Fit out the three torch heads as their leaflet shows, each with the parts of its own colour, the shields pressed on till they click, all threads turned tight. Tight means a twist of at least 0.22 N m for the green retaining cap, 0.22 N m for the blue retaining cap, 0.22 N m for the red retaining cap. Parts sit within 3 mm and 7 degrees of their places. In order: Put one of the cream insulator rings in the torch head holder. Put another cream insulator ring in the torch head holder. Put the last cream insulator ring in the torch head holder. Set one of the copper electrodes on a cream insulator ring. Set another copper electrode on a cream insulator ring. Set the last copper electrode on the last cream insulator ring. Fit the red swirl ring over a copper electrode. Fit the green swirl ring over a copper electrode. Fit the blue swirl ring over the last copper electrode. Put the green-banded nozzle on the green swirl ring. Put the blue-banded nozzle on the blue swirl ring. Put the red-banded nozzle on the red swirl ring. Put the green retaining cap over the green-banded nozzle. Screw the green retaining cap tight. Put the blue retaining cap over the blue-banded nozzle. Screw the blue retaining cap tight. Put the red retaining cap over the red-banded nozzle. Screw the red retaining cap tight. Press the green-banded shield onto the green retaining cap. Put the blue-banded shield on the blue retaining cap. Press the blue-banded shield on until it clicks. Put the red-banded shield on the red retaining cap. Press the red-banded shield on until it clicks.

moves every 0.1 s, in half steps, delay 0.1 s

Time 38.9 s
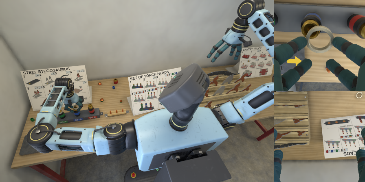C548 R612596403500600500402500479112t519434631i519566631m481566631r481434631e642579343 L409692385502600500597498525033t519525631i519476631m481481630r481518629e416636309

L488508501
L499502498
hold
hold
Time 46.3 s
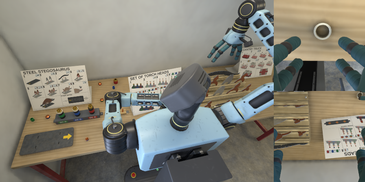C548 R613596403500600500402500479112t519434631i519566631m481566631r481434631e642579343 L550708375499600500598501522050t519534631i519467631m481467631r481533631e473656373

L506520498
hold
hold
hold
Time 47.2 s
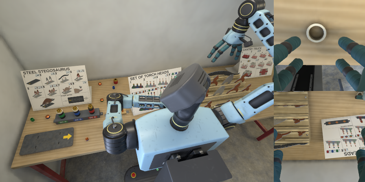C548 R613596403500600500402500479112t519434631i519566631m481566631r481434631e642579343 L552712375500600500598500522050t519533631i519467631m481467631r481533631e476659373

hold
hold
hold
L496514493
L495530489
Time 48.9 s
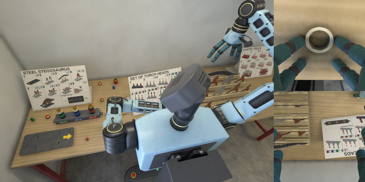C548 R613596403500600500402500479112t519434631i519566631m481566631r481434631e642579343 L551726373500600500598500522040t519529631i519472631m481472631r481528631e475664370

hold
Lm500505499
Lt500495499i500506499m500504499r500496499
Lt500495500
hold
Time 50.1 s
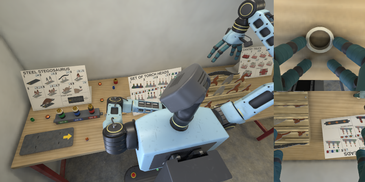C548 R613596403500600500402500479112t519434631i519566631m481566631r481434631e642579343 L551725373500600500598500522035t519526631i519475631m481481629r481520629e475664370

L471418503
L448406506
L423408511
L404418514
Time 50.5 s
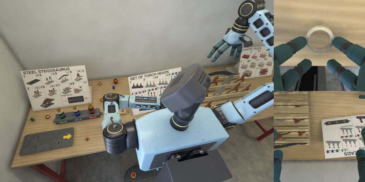C548 R613596403500600500402500479112t519434631i519566631m481566631r481434631e642579343 L545711374500600500598500522035t519526631i519475631m481481629r481520629e470659372

L390434516
L383446516
L379456517
L375464519
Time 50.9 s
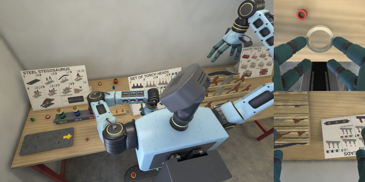C548 R612596403500600500402500479112t519434631i519566631m481566631r481434631e642579343 L526700377501600500598499522035t519526631i519475631m481481629r481520629e453652367

L372470518
L372474518
L371476519
L371480519
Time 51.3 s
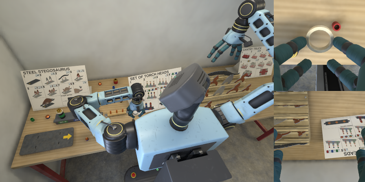C548 R612596403500600500402500479112t519434631i519566631m481566631r481434631e642579343 L507695380501600500598499522035t519526631i519475631m481481629r481520629e435646354

L370484518
L370486518501500502500
L371488519
L371490519
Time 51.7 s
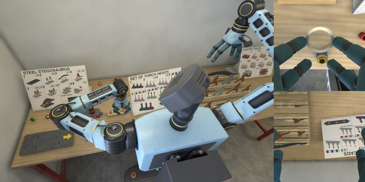C548 R612596403500600500402500479112t519434631i519566631m481566631r481434631e642579343 L481692384501600500598499522035t519526631i519475631m481481629r481520629e423642337

L372492518
L372494518
L372496518
L372498518
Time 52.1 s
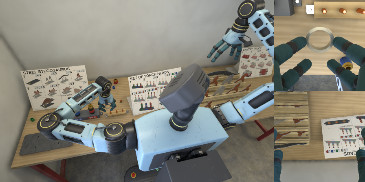C548 R612596403500600500402500479112t519434631i519566631m481566631r481434631e642579343 L458691387501600500598499522035t519526631i519475631m481481629r481520629e418639323

L374502520
L380506518
L402514513
L431520508
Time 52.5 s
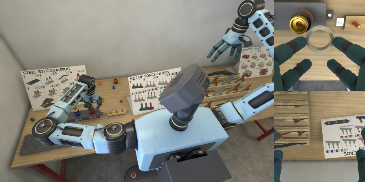C548 R612596403500600500402500479112t519434631i519566631m481566631r481434631e642579343 L436691391501600500598499522035t519526631i519475631m481481629r481520629e417637317

L462518504
hold
hold
hold
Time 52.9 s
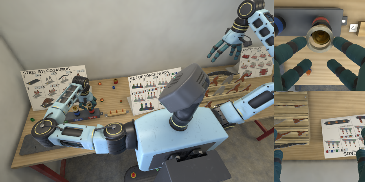C548 R612596403500600500402500479112t519434631i519566631m481566631r481434631e642579343 L429694391500600500598500522035t519526631i519475631m481481629r481520629e417637316

hold
hold
L503498501
L504498499
hold
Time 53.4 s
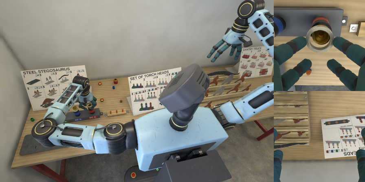C548 R612596403500600500402500479112t519434631i519566631m481566631r481434631e642579343 L429694392500600500598500522035t519526631i519475631m481481629r481520629e417637316

hold
hold
hold
L502502499
L502506499
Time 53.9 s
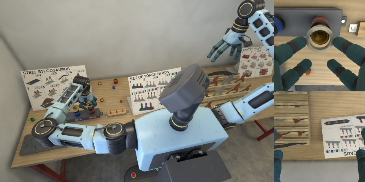C548 R612596403500600500402500479112t519434631i519566631m481566631r481434631e642579343 L429694392500600500598500522035t519526631i519475631m481481629r481520629e417638316

L503508498
L502508496
L501506497
L501506497
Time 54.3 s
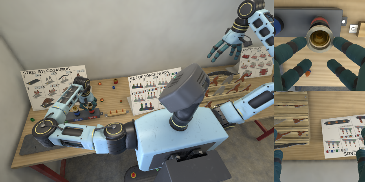C548 R612596403500600500402500479112t519434631i519566631m481566631r481434631e642579343 L429696392500600500598500522035t519526631i519475631m481481629r481520629e417638316

L502504499
L502506499
L502508499
L501510497
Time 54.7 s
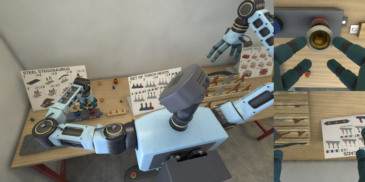C548 R612596403500600500402500479112t519434631i519566631m481566631r481434631e642579343 L429697392500600500598500522035t519526631i519475631m481481629r481520629e417638316

L501512497
L501512497
L502512499
L502512499
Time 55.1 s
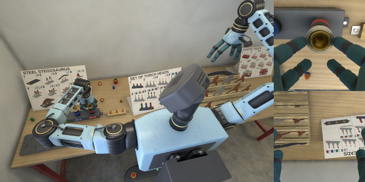C548 R612596403500600500402500479112t519434631i519566631m481566631r481434631e642579343 L429699392500600500598500522035t519526631i519475631m481481629r481520629e417638316

L502512499
L501508497
hold
L502498499
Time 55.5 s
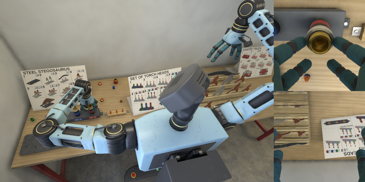C548 R612596403500600500402500479112t519434631i519566631m481566631r481434631e642579343 L429701392500600500598500522034t519526631i519475631m481481629r481520629e417639316

L502498499
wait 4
Lt500497499i500504499
Lt500499500i500501500
Lt500502500i500498500m500498500r500502500
Lt500504500i500496500m500496500r500504500
Lt500506500i500494500m500492501r500508501
Lt500504500m500492501r500508501
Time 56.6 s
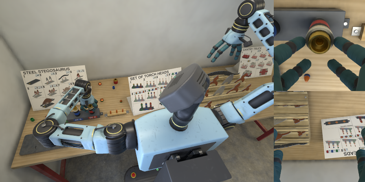C548 R612596403500600500402500479112t519434631i519566631m481566631r481434631e642579343 L429701392500600500598500522039t519528631i519473631m481479629r481521629e417639316

Li500498500m500493501r500507501
Lm500495501r500505501
hold
hold
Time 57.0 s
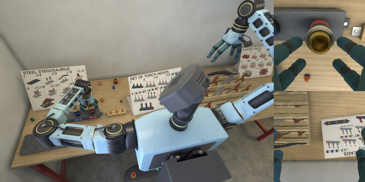C548 R612596403500600500402500479112t519434631i519566631m481566631r481434631e642579343 L429701392500600500598500522046t519531631i519469631m481472630r481528630e417639316

hold
Lm500499500
Lr500501500
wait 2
L501472497
L506448498500502500500
L537440504500514500500
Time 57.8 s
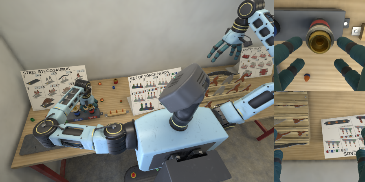C548 R612596403500600500402500479112t519434631i519566631m481566631r481434631e642579343 L429700392500600500598500522046t519531631i519469631m481469631r481531631e417639316

L572452510500526500500
L600478517500542500500
L614506519500550500500
L616534518499554498500
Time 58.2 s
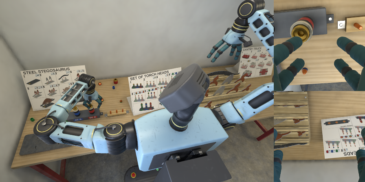C548 R612596403500600500402500479112t519434631i519566631m481566631r481434631e642579343 L439691393500600500600500508046t519532631i519469631m481469631r481531631e417638320

L608552517499552498500
L577558511501540497500
L547558505502528499500
L522540500502516499500
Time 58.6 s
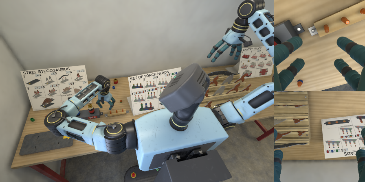C548 R612596403500600500402500479112t519434631i519566631m481566631r481434631e642579343 L457698397500600499598500479046t519532631i519469631m481469631r481531631e420643331

hold
hold
hold
hold
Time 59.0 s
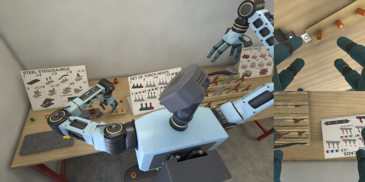C548 R612596403500600500402500479112t519434631i519566631m481566631r481434631e642579343 L461704397500600500595500470046t519532631i519469631m481469631r481531631e421645332

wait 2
L498498497
hold
L499498498
hold
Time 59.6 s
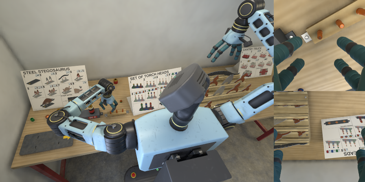C548 R612596403500600500402500479112t519434631i519566631m481566631r481434631e642579343 L460704397500600500595500470046t519532631i519469631m481469631r481531631e421645332

hold
L499514491t500495500i500505500m500505500r500495500
L496528483
L494544480t500495500m500505500
L495552482i500503500r500497500
L498552487t500495499i500507499m500507499r500493499
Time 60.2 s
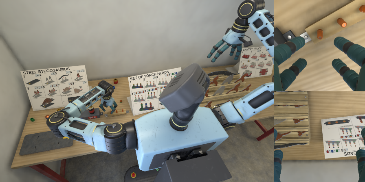C548 R612596403500600500402500479112t519434631i519566631m481566631r481434631e642579343 L460708396500600500595500470038t519527631i519473631m481473631r481527631e421646330

L500546493t500498500i500503500m500503500r500497500
L501528497t500499500i500500501m500500501r500500501
Lt500501500m500498500
L501502497t500501500i500499500m500498500r500501500
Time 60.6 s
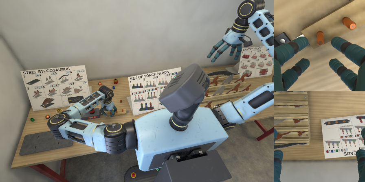C548 R612596403500600500402500479112t519434631i519566631m481566631r481434631e642579343 L459717394500600500595500470031t519524631i519477631m481477631r481524631e421648329

hold
hold
Lt500495500i500505500m500505500r500495500
Lm500505500
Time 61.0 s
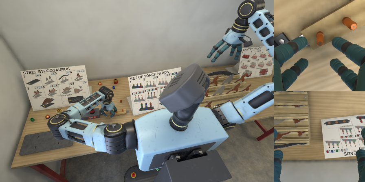C548 R612596403500600500402500479112t519434631i519566631m481566631r481434631e642579343 L459717394500600500595500470033t519525631i519476631m481475631r481524631e421649329

Li500505500m500505500r500495500
Lt500495500i500505500m500505500r500495500
Li500505500m500505500r500495500
Lt500496500i500505500m500505500r500495500
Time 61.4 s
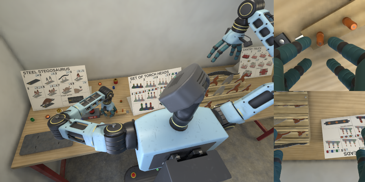C548 R612596403500600500402500479112t519434631i519566631m481566631r481434631e642579343 L459717394500600500595500470022t519519631i519481631m481481631r481519631e421649329

Lt500495500i500505500m500505500r500495500
Li500505500m500505500r500495500
Lt500495500i500505500m500505500r500495500
Lt500499500i500501500m500501500r500499500
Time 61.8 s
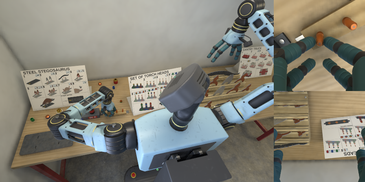C548 R612596403500600500402500479112t519434631i519566631m481566631r481434631e642579343 L459717394500600500595500470009t519513631i519488631m481487631r481512631e421649329

Lt500495498i500508497m500508497r500492497
Lt500491495i500515492m500514493r500486493
Lt500488494i500519490m500517491r500483491
Lt500489495i500518491m500513493r500487493
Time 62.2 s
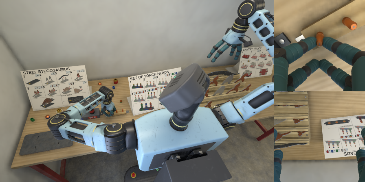C548 R612596403500600500402500479112t519434631i519566631m481566631r481434631e642579343 L459717394500600500595500470005t519511630i519489631m481493629r481506629e421649329

hold
hold
L501472497
L499442498500498500500
L491408497500494500500e490464492
